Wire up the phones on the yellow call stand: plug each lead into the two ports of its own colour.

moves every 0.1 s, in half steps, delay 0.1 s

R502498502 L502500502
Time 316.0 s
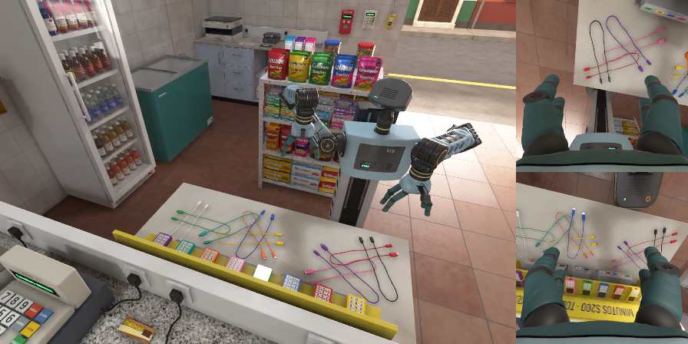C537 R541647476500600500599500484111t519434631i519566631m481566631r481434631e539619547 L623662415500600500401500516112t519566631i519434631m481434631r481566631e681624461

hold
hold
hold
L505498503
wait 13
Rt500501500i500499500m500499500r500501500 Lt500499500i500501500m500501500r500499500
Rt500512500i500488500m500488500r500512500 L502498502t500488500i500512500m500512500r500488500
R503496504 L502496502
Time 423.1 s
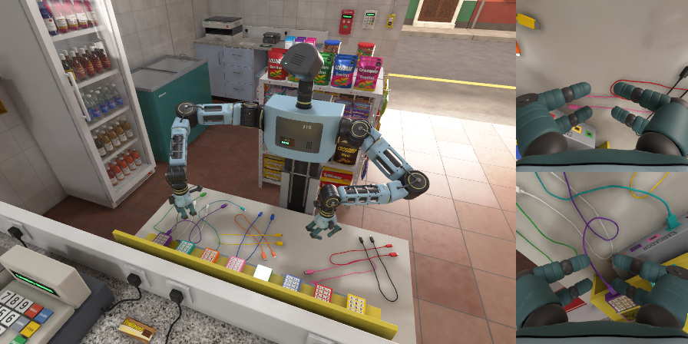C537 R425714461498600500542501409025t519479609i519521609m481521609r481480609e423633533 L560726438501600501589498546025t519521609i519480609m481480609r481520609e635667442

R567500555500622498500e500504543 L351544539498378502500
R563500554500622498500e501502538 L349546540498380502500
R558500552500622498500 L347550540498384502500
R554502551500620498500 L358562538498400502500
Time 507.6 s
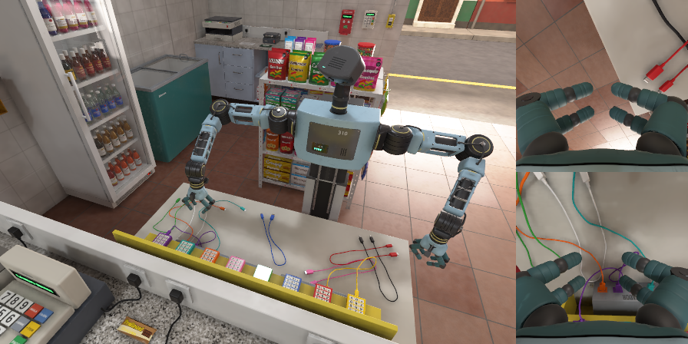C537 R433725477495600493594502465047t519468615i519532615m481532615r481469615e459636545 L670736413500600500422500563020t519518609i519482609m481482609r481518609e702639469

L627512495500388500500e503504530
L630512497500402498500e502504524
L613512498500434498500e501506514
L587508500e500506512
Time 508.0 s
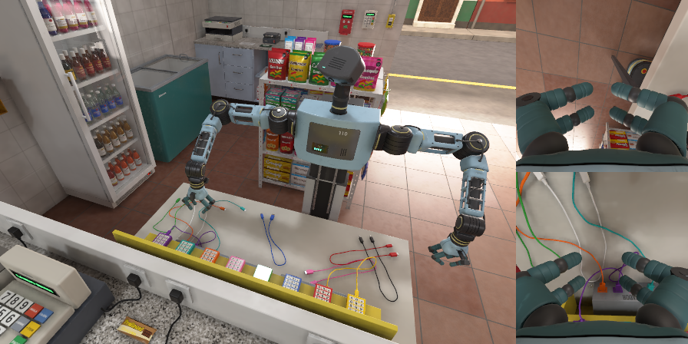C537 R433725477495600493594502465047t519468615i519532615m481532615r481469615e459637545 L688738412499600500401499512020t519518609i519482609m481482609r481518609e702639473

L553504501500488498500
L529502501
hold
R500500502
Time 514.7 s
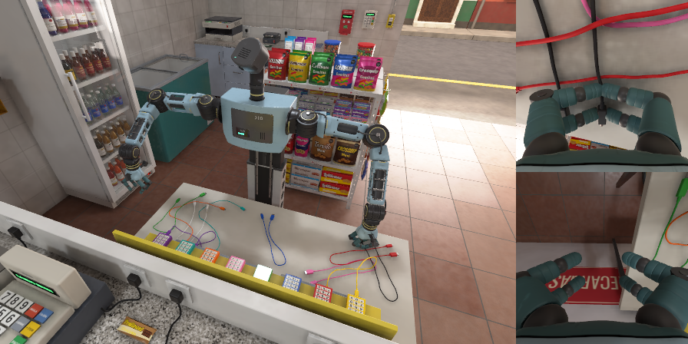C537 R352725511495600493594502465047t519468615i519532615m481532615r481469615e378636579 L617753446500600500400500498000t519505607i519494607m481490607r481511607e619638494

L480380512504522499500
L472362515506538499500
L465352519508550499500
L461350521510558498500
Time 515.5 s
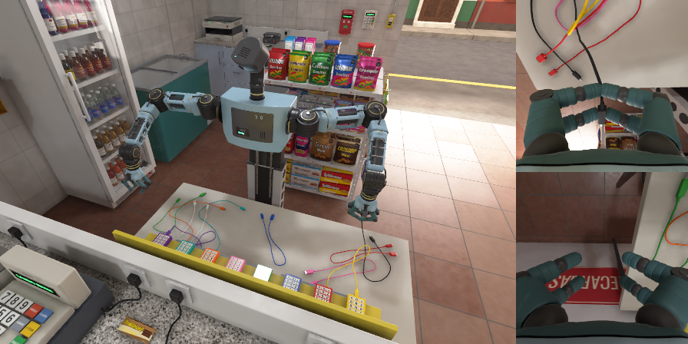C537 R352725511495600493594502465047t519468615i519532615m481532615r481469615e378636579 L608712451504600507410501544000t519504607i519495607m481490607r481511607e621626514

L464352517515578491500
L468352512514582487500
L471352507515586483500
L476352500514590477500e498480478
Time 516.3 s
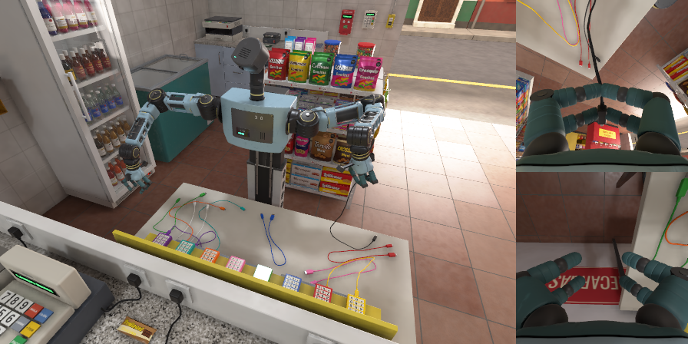C537 R352725511495600493594502465047t519468615i519532615m481532615r481469615e378637579 L599661451533594502491501600000t519504607i519495607m481490607r481511607e619616516

L492354481496606468500e470432538
L495354485492610467500
L496352491486614468500
L498352498480618469500
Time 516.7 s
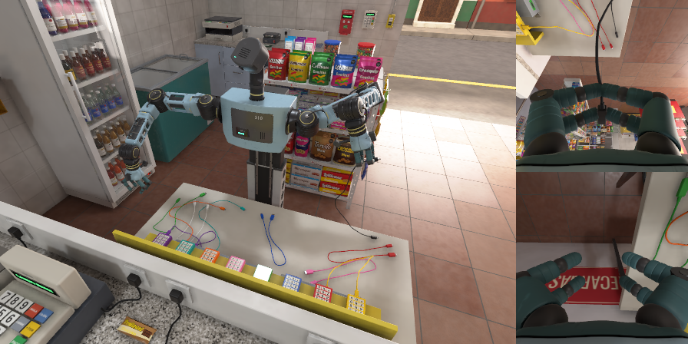C537 R352725511495600493594502465047t519468615i519532615m481532615r481469615e378637579 L598637447543587475550501587000t519504607i519495607m481490607r481511607e615608523

L498350502475620472500
L499350504469624477500
L498350500464628482500
L497352494461630489500
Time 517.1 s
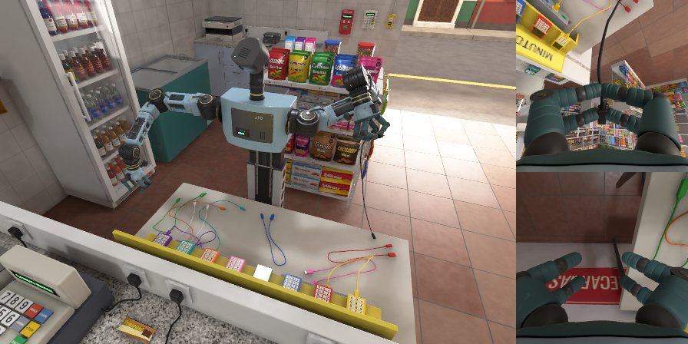C537 R352725511495600493594502465047t519468615i519532615m481532615r481469615e378637579 L596613447522576439594501535000t519504607i519495607m481490607r481511607e618620528

L496358489460628495500
L498376486464612501500
L498400486470592503500
L498432490478562504500
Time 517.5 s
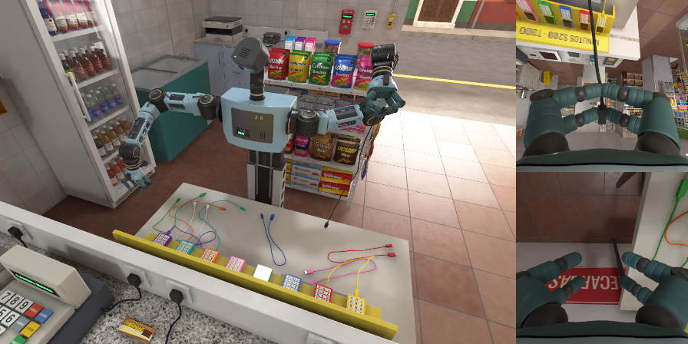C537 R352725511495600493594502465047t519468615i519532615m481532615r481469615e378637579 L595593445482563425597501477000t519504607i519495607m481490607r481511607e621626520

L497460494486536502500
hold
L498492502496506501500
hold
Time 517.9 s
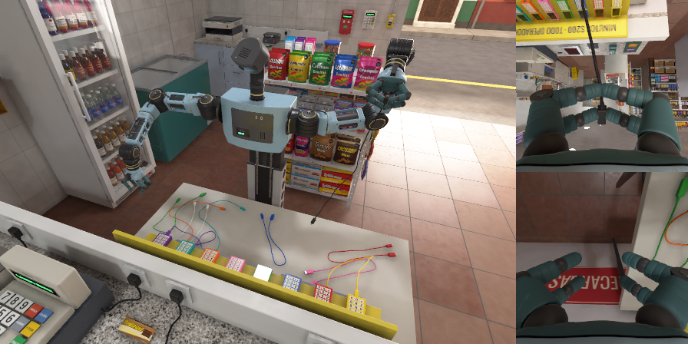C537 R352725511495600493594502465047t519468615i519532615m481532615r481469615e378637579 L594587443464557426590500456000t519504607i519495607m481490607r481511607e621626511

hold
L502500502
hold
hold
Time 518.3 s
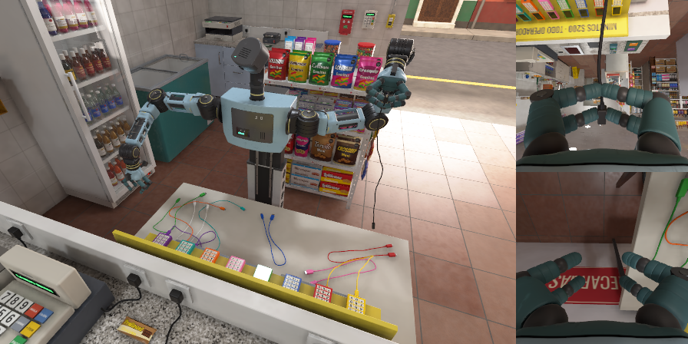C537 R352725511495600493594502465047t519468615i519532615m481532615r481469615e378637579 L594587443464557426590500456000t519504607i519495607m481490607r481511607e621626511

hold
hold
hold
hold
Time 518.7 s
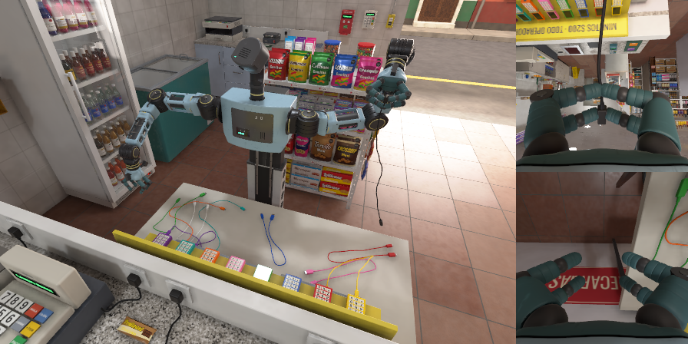C537 R352725511495600493594502465047t519468615i519532615m481532615r481469615e378637579 L594587443464557426590500456000t519504607i519495607m481490607r481511607e621626511

hold
hold
hold
hold
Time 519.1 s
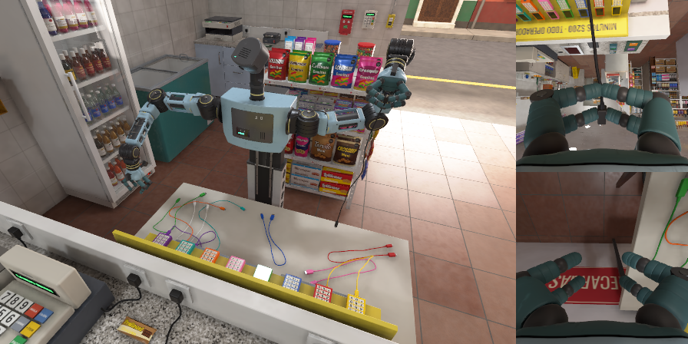C537 R352725511495600493594502465047t519468615i519532615m481532615r481469615e378637579 L594587443464557426590500456000t519504607i519495607m481490607r481511607e621626511

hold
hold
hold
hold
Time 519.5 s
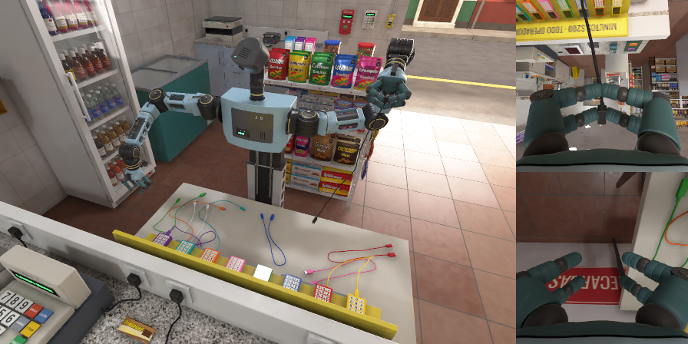C537 R352725511495600493594502465047t519468615i519532615m481532615r481469615e378637579 L594587443464557426590500456000t519504607i519495607m481490607r481511607e621626511

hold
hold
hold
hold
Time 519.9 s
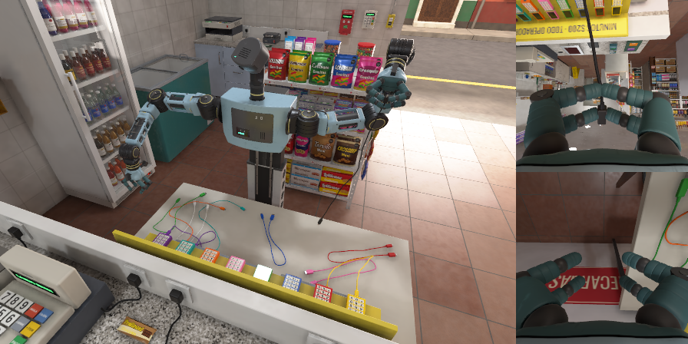C537 R352725511495600493594502465047t519468615i519532615m481532615r481469615e378637579 L594587443464557426590500456000t519504607i519495607m481490607r481511607e621626511

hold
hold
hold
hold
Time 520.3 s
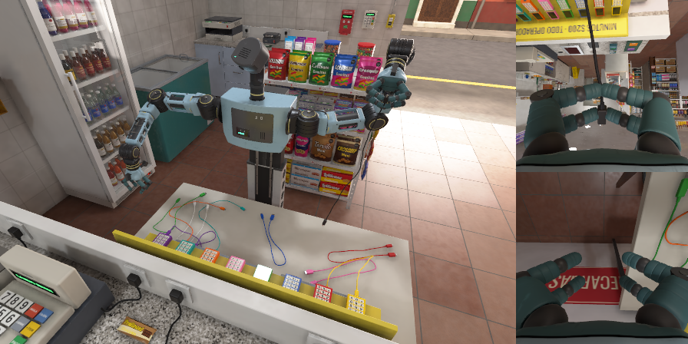C537 R352725511495600493594502465047t519468615i519532615m481532615r481469615e378637579 L594587443464557426590500456000t519504607i519495607m481490607r481511607e621626511

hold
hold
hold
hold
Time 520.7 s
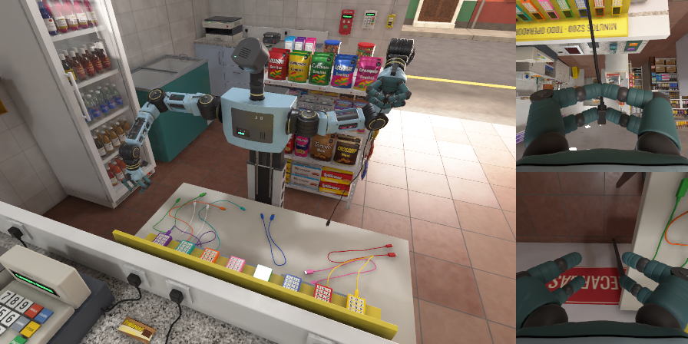C537 R352725511495600493594502465047t519468615i519532615m481532615r481469615e378637579 L594587443464557426590500456000t519504607i519495607m481490607r481511607e621626511

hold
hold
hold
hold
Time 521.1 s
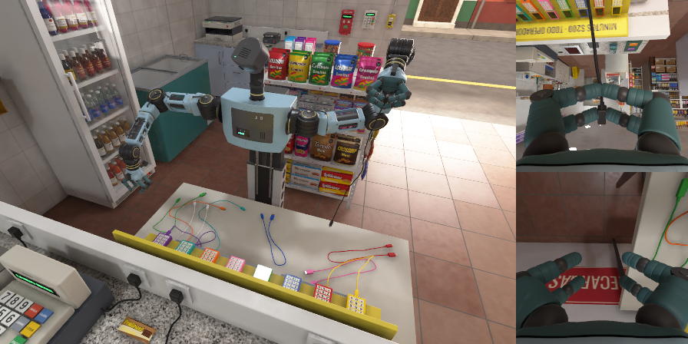C537 R352725511495600493594502465047t519468615i519532615m481532615r481469615e378637579 L594587443464557426590500456000t519504607i519495607m481490607r481511607e621626511

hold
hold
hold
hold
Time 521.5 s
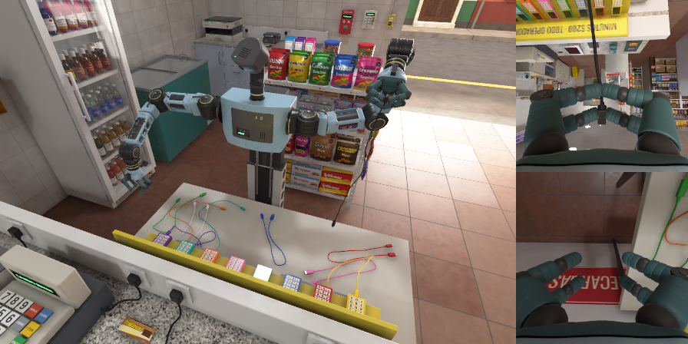C537 R352725511495600493594502465047t519468615i519532615m481532615r481469615e378637579 L594587443464557426590500456000t519504607i519495607m481490607r481511607e621626511

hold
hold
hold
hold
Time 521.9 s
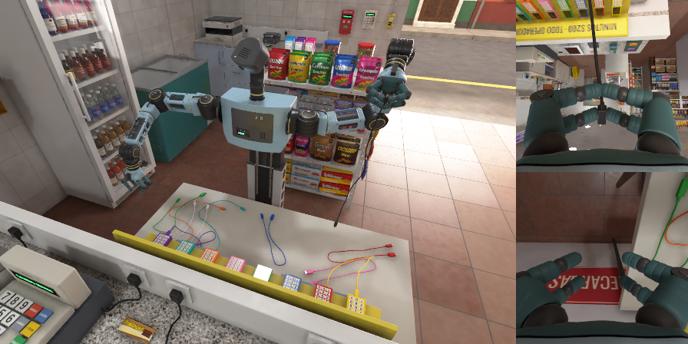C537 R352725511495600493594502465047t519468615i519532615m481532615r481469615e378637579 L594587443464557426590500456000t519504607i519495607m481490607r481511607e621626511

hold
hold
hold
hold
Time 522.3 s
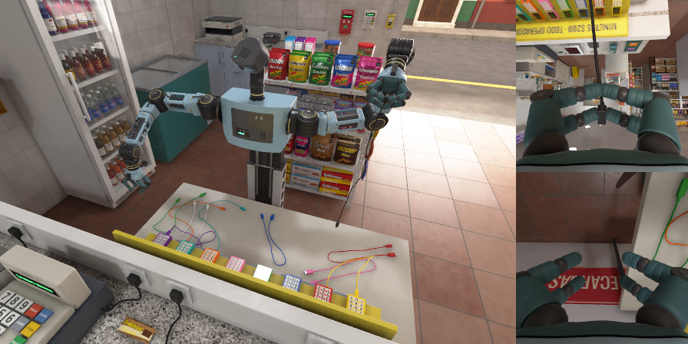C537 R352725511495600493594502465047t519468615i519532615m481532615r481469615e378637579 L594587443464557426590500456000t519504607i519495607m481490607r481511607e621626511

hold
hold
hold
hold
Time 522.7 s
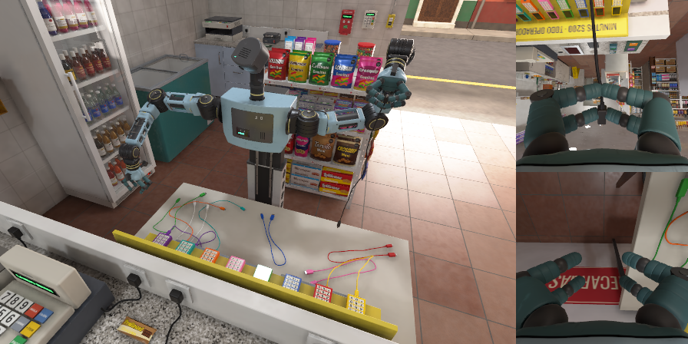C537 R352725511495600493594502465047t519468615i519532615m481532615r481469615e378637579 L594587443464557426590500456000t519504607i519495607m481490607r481511607e621626511

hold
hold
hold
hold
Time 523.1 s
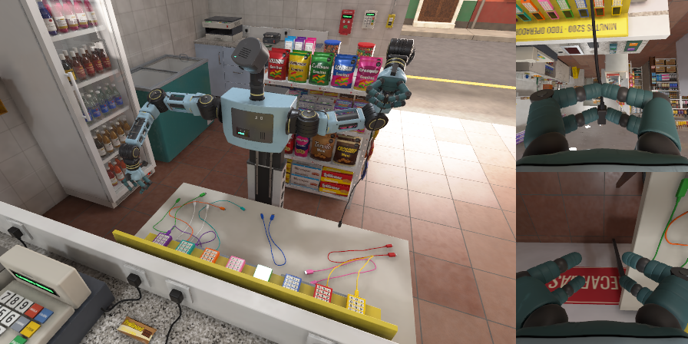C537 R352725511495600493594502465047t519468615i519532615m481532615r481469615e378637579 L594587443464557426590500456000t519504607i519495607m481490607r481511607e621626511

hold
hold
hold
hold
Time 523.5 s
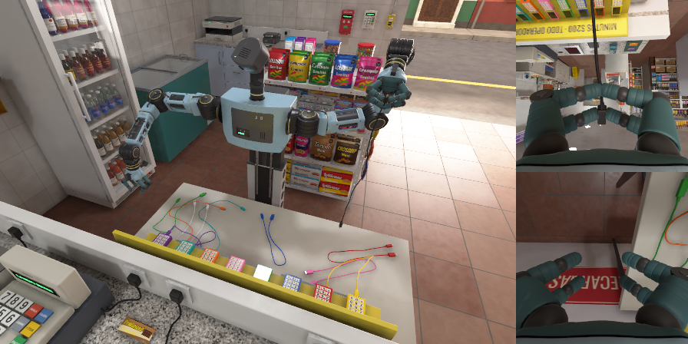C537 R352725511495600493594502465047t519468615i519532615m481532615r481469615e378637579 L594587443464557426590500456000t519504607i519495607m481490607r481511607e621626511

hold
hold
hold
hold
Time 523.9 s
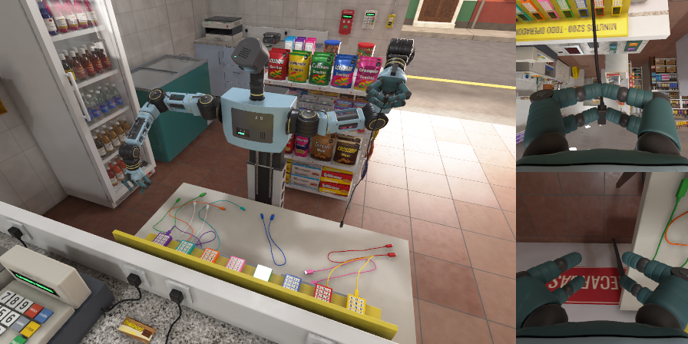C537 R352725511495600493594502465047t519468615i519532615m481532615r481469615e378637579 L594587443464557426590500456000t519504607i519495607m481490607r481511607e621626511

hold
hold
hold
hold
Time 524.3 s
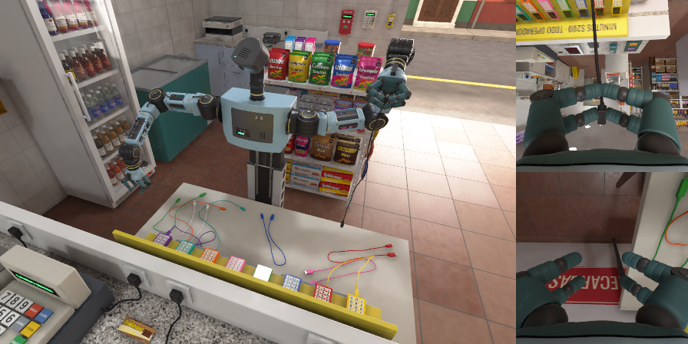C537 R352725511495600493594502465047t519468615i519532615m481532615r481469615e378637579 L594587443464557426590500456000t519504607i519495607m481490607r481511607e621626511

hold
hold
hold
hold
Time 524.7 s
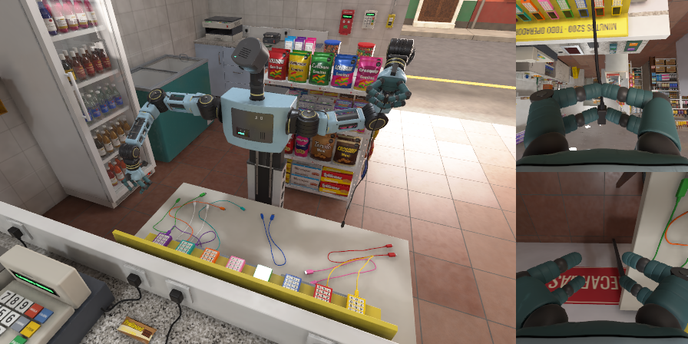C537 R352725511495600493594502465047t519468615i519532615m481532615r481469615e378637579 L594587443464557426590500456000t519504607i519495607m481490607r481511607e621626511

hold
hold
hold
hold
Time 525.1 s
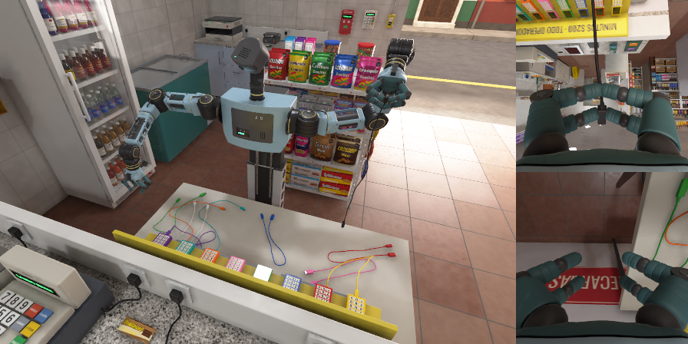C537 R352725511495600493594502465047t519468615i519532615m481532615r481469615e378637579 L594587443464557426590500456000t519504607i519495607m481490607r481511607e621626511

L479504508500512500500
L458510514500522500500
L440516519500532500500
L435516520500534500500
L433518520500536500500
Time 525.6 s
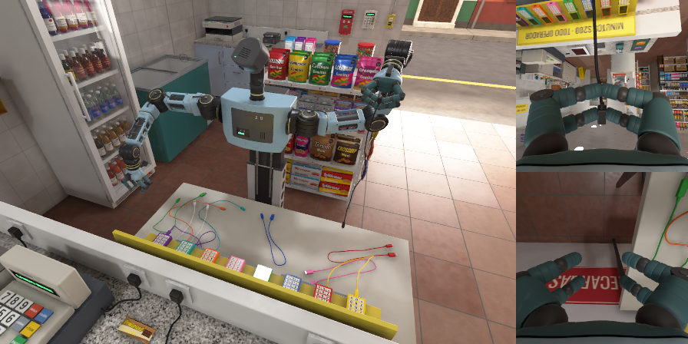C537 R352725511495600493594502465047t519468615i519532615m481532615r481469615e378637579 L587588445456557431584500446000t519504607i519495607m481490607r481511607e621628509

L433516520500536500500
L433516520500536500500
L433516520502538500500
L433518520502538502500
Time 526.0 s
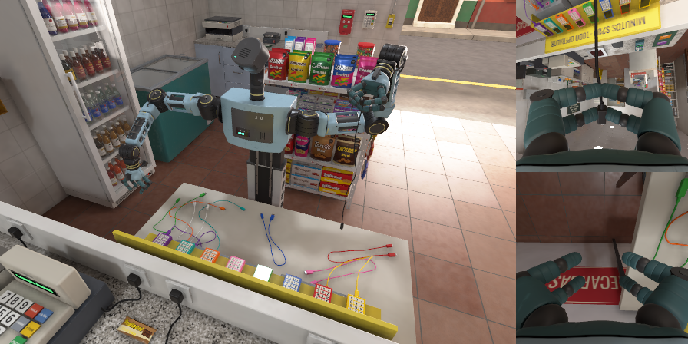C537 R352725511495600493594502465047t519468615i519532615m481532615r481469615e378637579 L577591448445557439574499433000t519504607i519495607m481490607r481511607e621630507

L433518520500536502500
L433516520500536502500
L433516520500536500500
L433516520500536500500
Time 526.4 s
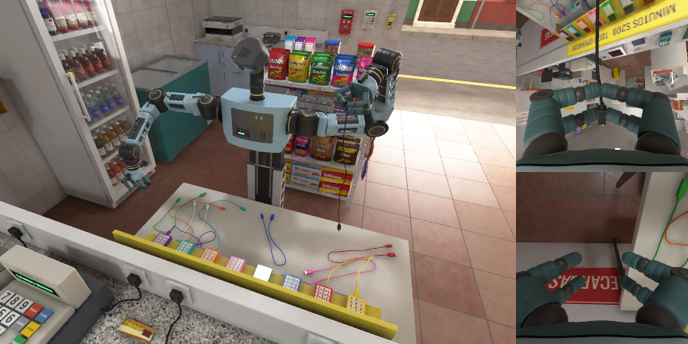C537 R352725511495600493594502465047t519468615i519532615m481532615r481469615e378637579 L564594452432557453557500418000t519504607i519495607m481490607r481511607e621631504

L436516518500534500500
L456512514500526500500
L477506508
hold
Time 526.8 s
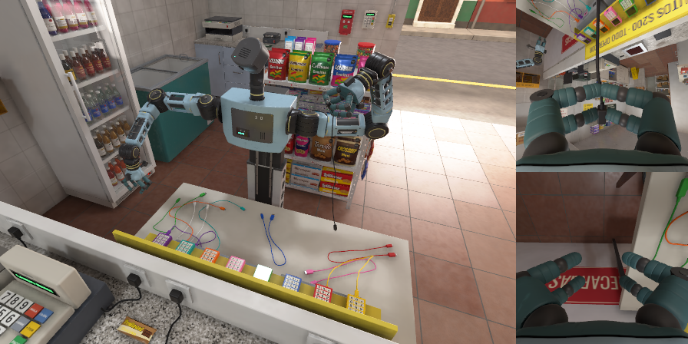C537 R352725511495600493594502465047t519468615i519532615m481532615r481469615e378637579 L554596454426557466541500409000t519504607i519495607m481490607r481511607e621631501

hold
hold
hold
hold
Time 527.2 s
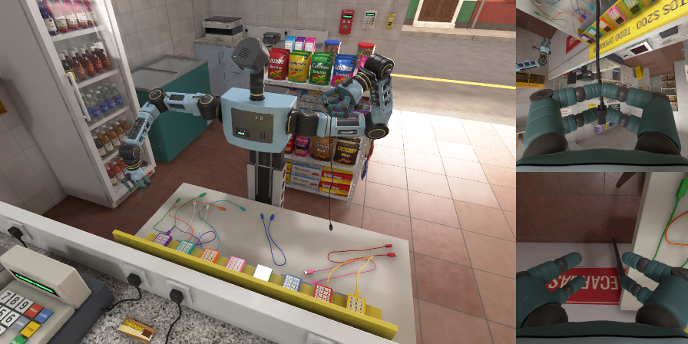C537 R352725511495600493594502465047t519468615i519532615m481532615r481469615e378637579 L554597455425557467540500408000t519504607i519495607m481490607r481511607e621631501

hold
hold
hold
hold
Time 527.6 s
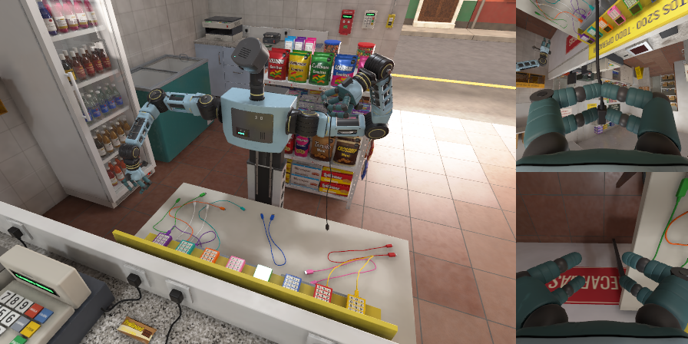C537 R352725511495600493594502465047t519468615i519532615m481532615r481469615e378637579 L554597455425557467540500408000t519504607i519495607m481490607r481511607e621631501

hold
L498524500503500495500
L493550497504500489500
L482588489509500482500
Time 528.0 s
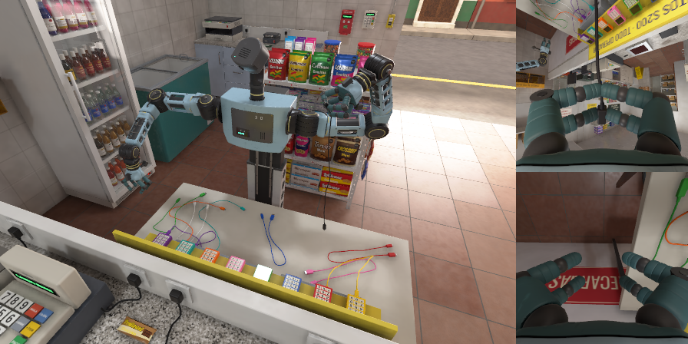C537 R352725511495600493594502465047t519468615i519532615m481532615r481469615e378637579 L554597455425558467540500408000t519504607i519495607m481490607r481511607e621631502

L469616477512500475500
L448638459513496471500
L428650440515494469500
L409650425515490469500
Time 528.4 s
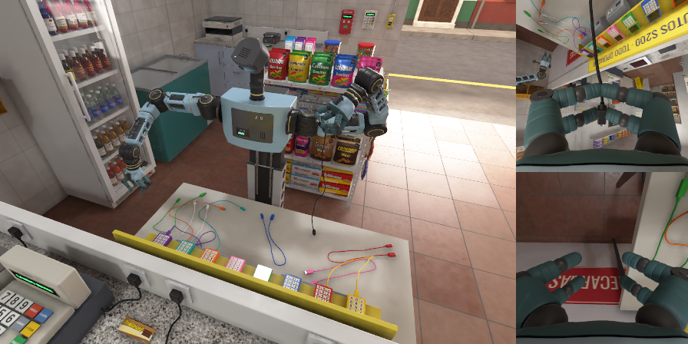C537 R352725511495600493594502465047t519468615i519532615m481532615r481469615e378637579 L548617450434570471541500409000t519504607i519495607m481490607r481511607e621631506

L394646420515490469500
L378638422513488471500
L366632433511486474500
L358632455511482474500
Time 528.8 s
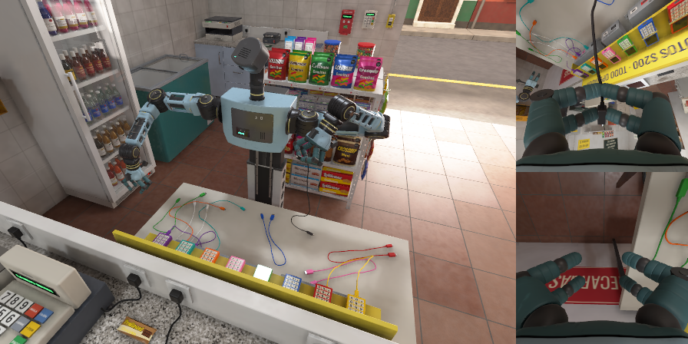C537 R352725511495600493594502465047t519468615i519532615m481532615r481469615e378636579 L531641437449582475546501411000t519504607i519495607m481490607r481511607e615631483

L356634479513480473500
L362640511513478473500e371552359
L371648538516476475500
L387658559516472475500
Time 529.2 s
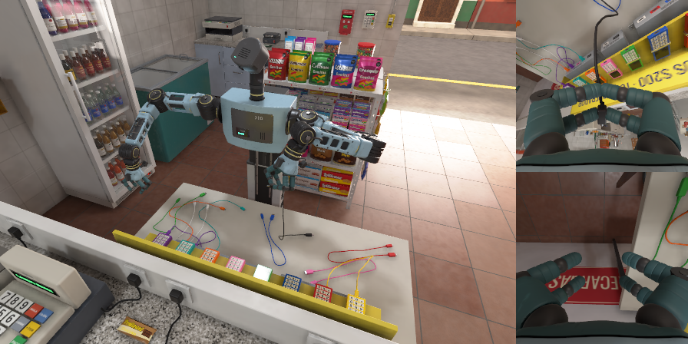C537 R352725511495600493594502465047t519468615i519532615m481532615r481469615e379636579 L509664433465591478555501416000t519504607i519495607m481490607r481511607e596640459

L403666570518466476500
L415672568520456476500
L421678559522448478500
L420682543523444480500
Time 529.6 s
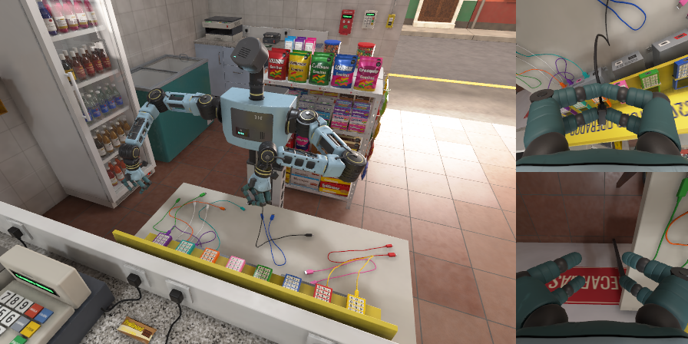C537 R352725511495600493594502465047t519468615i519532615m481532615r481469615e379636579 L493691444483597483570500429000t519504607i519495607m481490607r481511607e575652449

L419686527521442484500
L418686507520446486500e382582513
L421684492519454491500e388574522
L431668476513468494500
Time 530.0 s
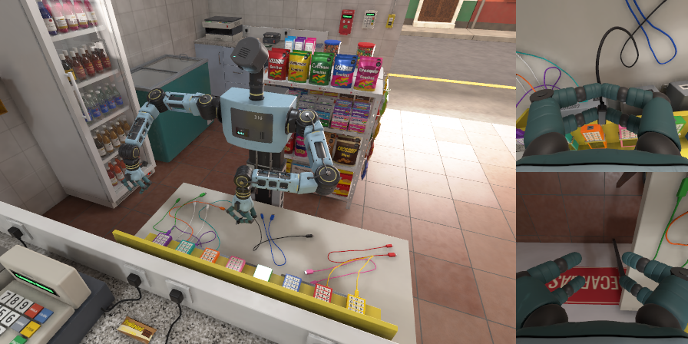C537 R352725511495600493594502465047t519468615i519532615m481532615r481469615e379636579 L481718448496600492587500450000t519504607i519495607m481490607r481511607e561662450

L443646468508480499500
L461612464
L476578468498496502500
L488546478
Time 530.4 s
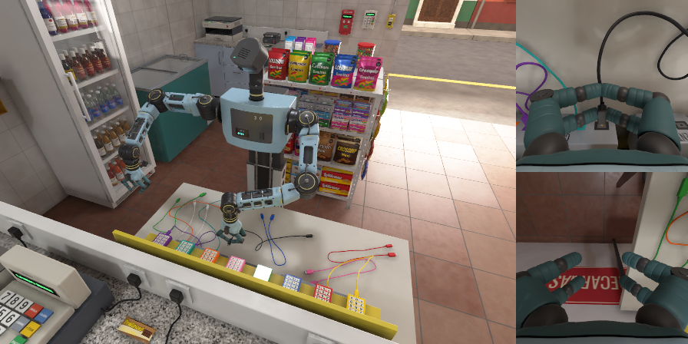C537 R352725511495600493594502465047t519468615i519532615m481532615r481469615e379636579 L471744443500600499593499464000t519504607i519495607m481490607r481511607e544672455

L496524487
L499510494
hold
hold
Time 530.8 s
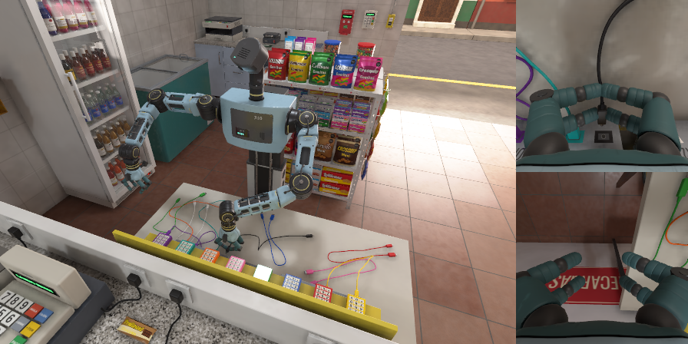C537 R352725511495600493594502465047t519468615i519532615m481532615r481469615e379636579 L469749440500600498593500464000t519504607i519495607m481490607r481511607e542673456

hold
hold
hold
hold
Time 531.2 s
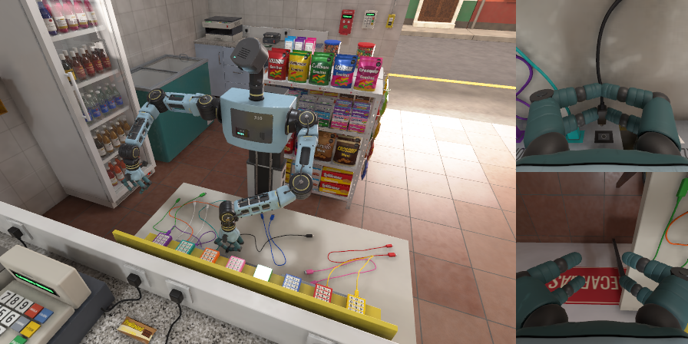C537 R352725511495600493594502465047t519468615i519532615m481532615r481469615e379636579 L469749440499600498593500464000t519504607i519495607m481490607r481511607e542673456

hold
hold
hold
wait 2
L503498495
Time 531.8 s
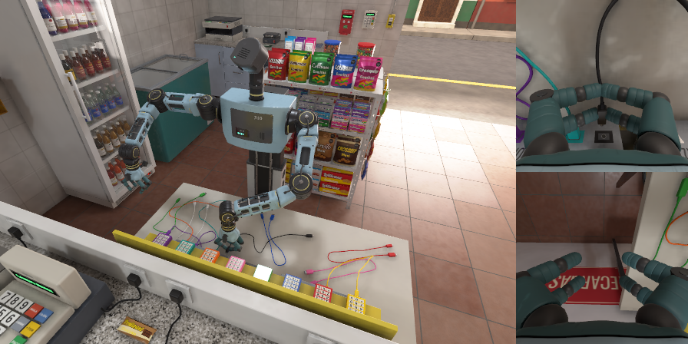C537 R352725511495600493594502465047t519468615i519532615m481532615r481469615e379636579 L469749440499600497593500464000t519504607i519495607m481490607r481511607e542673456

L504496487
L499496474
L491496463
L490498465
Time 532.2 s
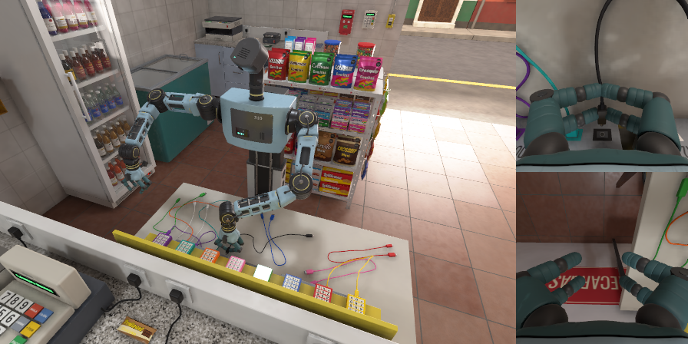C537 R352725511495600493594502465047t519468615i519532615m481532615r481469615e379636579 L469749438499600498593500464000t519504607i519495607m481490607r481511607e541672456

L491498473
L495498483
L497498484
L497498484
